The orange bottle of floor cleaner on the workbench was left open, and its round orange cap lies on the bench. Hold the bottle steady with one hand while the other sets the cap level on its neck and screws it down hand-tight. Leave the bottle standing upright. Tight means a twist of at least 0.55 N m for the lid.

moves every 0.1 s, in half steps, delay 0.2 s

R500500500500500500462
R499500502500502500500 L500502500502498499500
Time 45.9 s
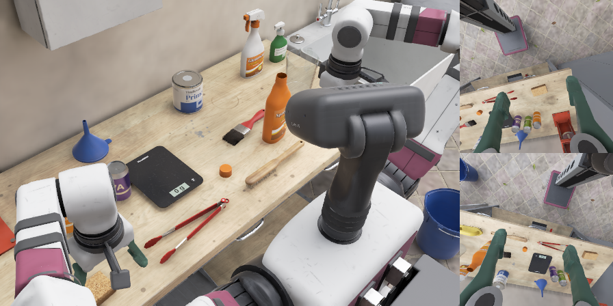C543 R567665453500600500429500430100e625612441 L464674356500600500429500430100e475614297

R498502507499506502500 L501504502503496497500
R498506515495514506500 L500510506508492491500
R497510526493520506500 L501516512513488488500
R493512533492526509500 L503520518516484485500
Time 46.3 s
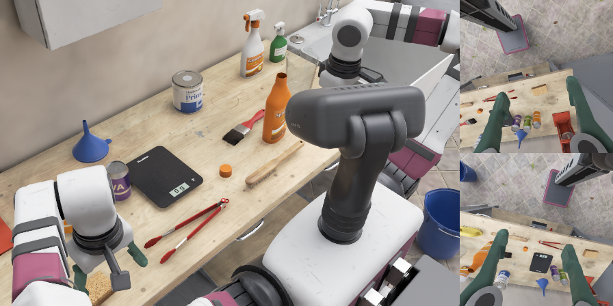C543 R566666454499600499427498432090e625612442 L464674356502600502431503428100e474615296

R492514538492530509500 L502524520518480482500
R493514540493532511500 L501526525520478482500
R491514540491534511500 L502526527519478480500
R493514540491534511500 L503526530518478478500
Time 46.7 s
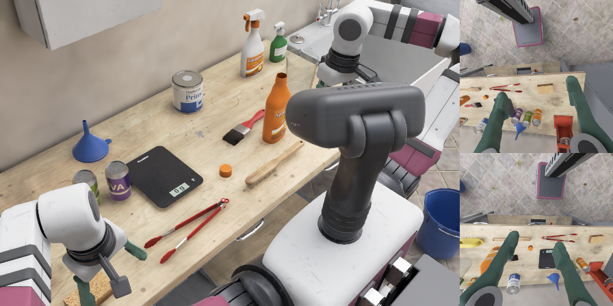C543 R565668462491599494415489449062e627619449 L465679360513598516442521421100e466627292

R495514541493534511500 L501526533517478478500e459600504
R495514541493532511500 L503526537515478479500e452628521
R493516540490532509500 L503528545514478477500
R491516540490532509500 L502528549513478475500
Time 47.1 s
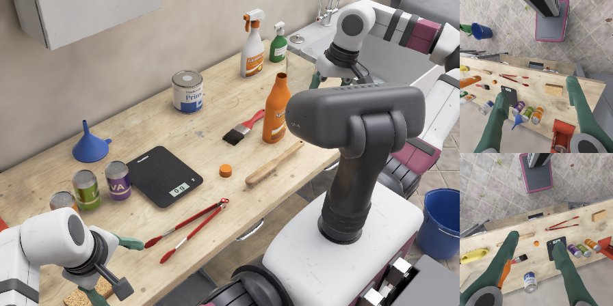C543 R564672471480598490406478474062e629628455 L465685367525591533462540417100e456648291

R494514542491534511500 L501528552512476476500
R495514541491534511500 L502528556510476476500
R495516541491532511500 L505526559509478474500
R494516542491532511500 L504526562507478475500
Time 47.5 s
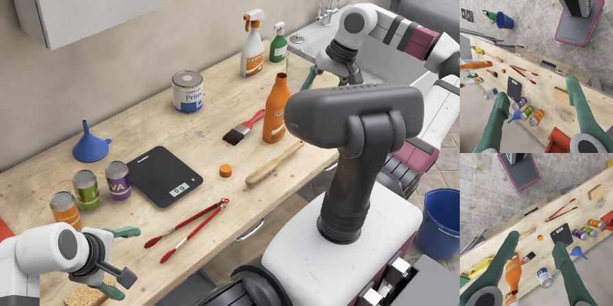C543 R562675480470595489405469500062e630636460 L465692378534582546486553416100e449673299

R494514543493534511500e502534514 L502528562507478475500
R494514543493534511500e501538516 L502528564507476473500
R494514542491532511500e500540513 L503526568504476472500
R494514542491532511500e499538511 L504526570503478474500
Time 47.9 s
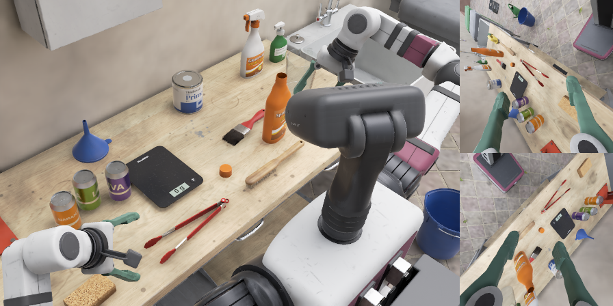C543 R561678489459591491411463527062e631644462 L466698392541571557511558419100e449692312

R494514543491534511500e495532512 L504526570503478474500
R494514543491534511500 L505526572503476474500
R494514542489532512500 L505526572502476472500
R496514543489532512500 L503526572502478472500
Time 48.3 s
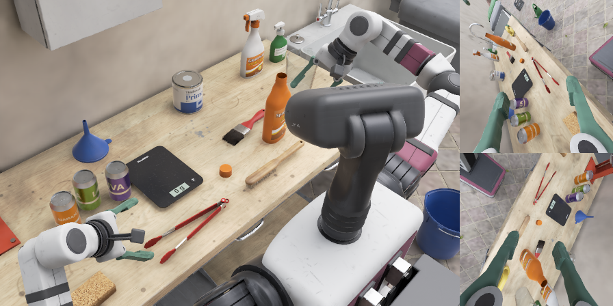C543 R560682499450586495424459551062e631652465 L467704407544561566537554425100e454707326

R494514543491532511500 L503526572503478474500
R494516543490534509500 L503528574501476475500
R494514543490534509500 L503528574500476473500
R495514545491532511500 L503526574500476473500
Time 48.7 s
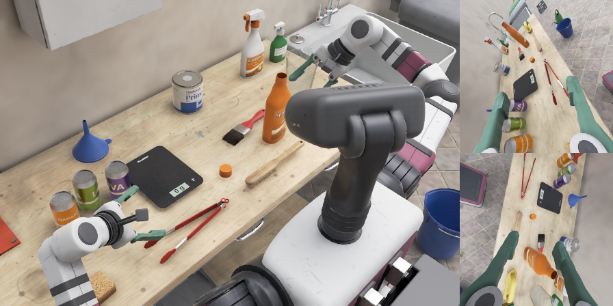C543 R558685508442582502443458571062e630659467 L468710424544550574560545434100e462716338

R495514545489532512500 L503526574498476473500
R496514543489534512500 L503526574498476473500
R496514543491534511500 L503528574501476475500
R496514543491532511500 L505528574501476475500
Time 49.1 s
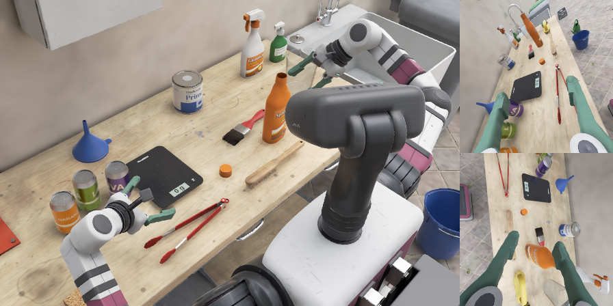C543 R557688518437577510467462586062e627666469 L469716441541542581579529445100e471722350

R497514545491532511500 L505526574498476473500
R497514545489532512500 L503524568499476475500
R495514545489532512500 L503522560498478480500
R497516545489534512500 L503518545497484484500
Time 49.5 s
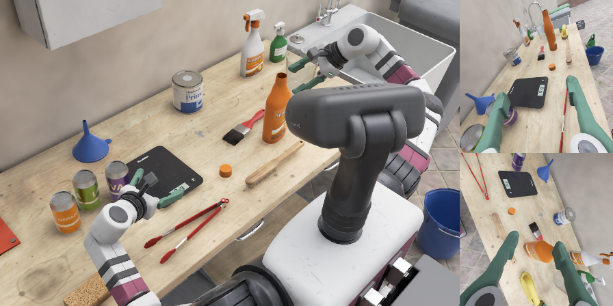C543 R557692528435573520493467594062e624671470 L471722457534535587591511460100e479723360

R496514543491534511500 L500512529499490490500
R496514543491532511500 L500506513501494496500
R498514542489532512500 L499502502
R498514542489532512500 L498500499500498500500
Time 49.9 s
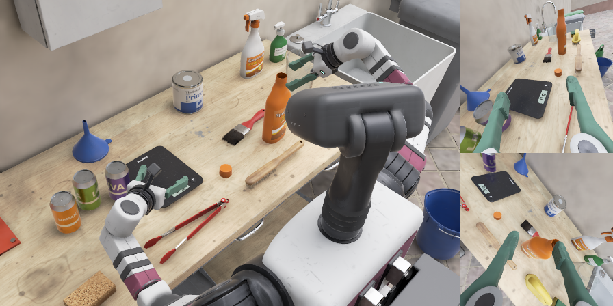C543 R556695538434569530519476595062e620675472 L472726467529533590595500469100e484722366

R498514542491532511500
R498514542491534511500
R498516542491534511500
R499514540491530511500
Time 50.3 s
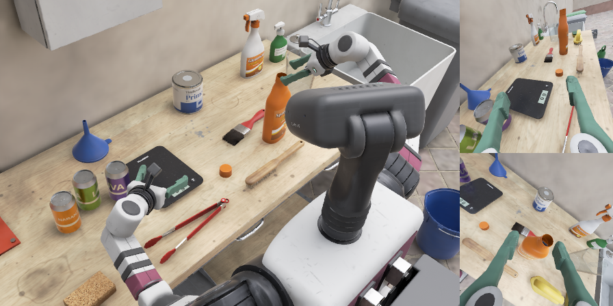C543 R555698548437566540544487589062e615678474 L472726467528533590596500471100e484723367

R500512534491526511500
R499508525494522508500
R499506517497514505500
R500502508499508502500
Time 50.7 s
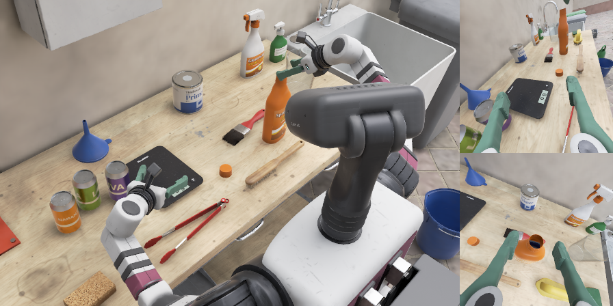C543 R555702556441565549563498578062e610680476 L472726467528533590596500471100e484723367

R501500502
hold
hold
hold
R498504499
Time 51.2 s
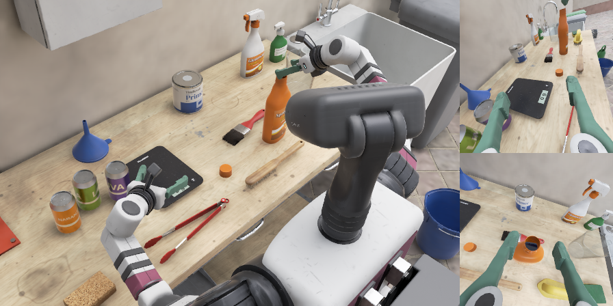C543 R555702558443564551567500575062e608681476 L472726467528533590596500470100e484723367

R498510499
R496520499
R494526502
R491528505
R488526508
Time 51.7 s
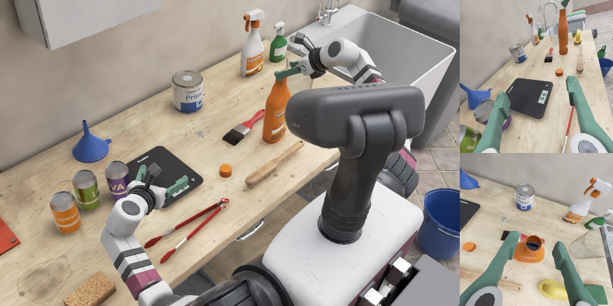C543 R554705558443564551567500575062e608682476 L472726467528533590596500470100e484723367

R486522510
R486516510
R490510507
R493504504
